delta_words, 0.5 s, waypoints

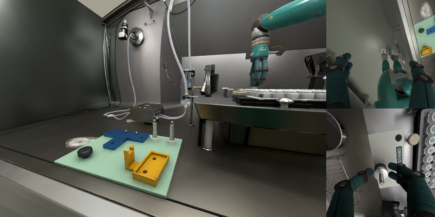R 419 -18 509, 0 100 -5, -40 -5 -92, 35, tips 0 -27 145, 12 25 147, -12 25 147. L -338 -157 -22, 0 100 0, 71 0 71, 126, tips 0 75 145, 12 -74 147, -12 -74 147. Base. Head -45 12. Camera 1091, 0 21 98, 100 0 0

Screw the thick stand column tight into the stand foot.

R left 1 ccw 68 close 1t500501500i500500500m500500500 L right 0 B500500500
